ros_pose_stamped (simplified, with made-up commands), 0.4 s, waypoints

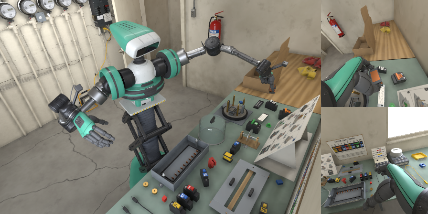R 421 -372 373, 12 69 -71, 98 -18 -1, 96, tips 15 -12 123, 21 106 124, 4 106 125, -13 107 122, -28 104 102. L 527 634 239, 31 22 -93, 60 -80 2, 22, tips 15 -21 124, 15 -73 125, 6 -45 63, -10 -43 56, -22 -42 50. Base. Camera 1099 -501 912, -72 41 -57, 55 83 -9
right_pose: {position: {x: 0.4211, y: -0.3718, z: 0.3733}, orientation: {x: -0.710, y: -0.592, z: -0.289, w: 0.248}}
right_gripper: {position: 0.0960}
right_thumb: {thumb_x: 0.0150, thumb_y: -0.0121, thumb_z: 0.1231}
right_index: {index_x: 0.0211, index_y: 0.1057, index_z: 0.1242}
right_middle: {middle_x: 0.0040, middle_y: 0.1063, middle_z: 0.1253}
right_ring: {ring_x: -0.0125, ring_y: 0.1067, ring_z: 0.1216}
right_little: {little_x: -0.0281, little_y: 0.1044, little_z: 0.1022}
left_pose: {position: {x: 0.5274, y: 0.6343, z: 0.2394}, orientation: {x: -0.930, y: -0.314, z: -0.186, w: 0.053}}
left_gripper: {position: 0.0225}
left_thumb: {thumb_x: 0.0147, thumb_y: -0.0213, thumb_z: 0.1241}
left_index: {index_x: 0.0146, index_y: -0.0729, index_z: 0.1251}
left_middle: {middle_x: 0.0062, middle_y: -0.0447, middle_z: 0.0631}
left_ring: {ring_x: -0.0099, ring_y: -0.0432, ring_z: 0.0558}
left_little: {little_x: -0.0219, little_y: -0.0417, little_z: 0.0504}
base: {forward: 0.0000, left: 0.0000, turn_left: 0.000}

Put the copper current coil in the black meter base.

right_pose: {position: {x: 0.4223, y: -0.3751, z: 0.3724}, orientation: {x: -0.710, y: -0.591, z: -0.291, w: 0.248}}
right_thumb: {thumb_x: 0.0149, thumb_y: -0.0120, thumb_z: 0.1231}
left_pose: {position: {x: 0.5284, y: 0.6308, z: 0.2426}, orientation: {x: -0.930, y: -0.313, z: -0.186, w: 0.055}}
left_gripper: {position: 0.0083}
left_thumb: {thumb_x: 0.0162, thumb_y: -0.0384, thumb_z: 0.1203}
left_index: {index_x: 0.0175, index_y: -0.0560, index_z: 0.1212}
left_middle: {middle_x: 0.0063, middle_y: -0.0442, middle_z: 0.0631}
left_ring: {ring_x: -0.0100, ring_y: -0.0434, ring_z: 0.0556}
left_little: {little_x: -0.0211, little_y: -0.0407, little_z: 0.0511}
base: {forward: -0.0169, left: 0.0272, turn_left: 0.089}
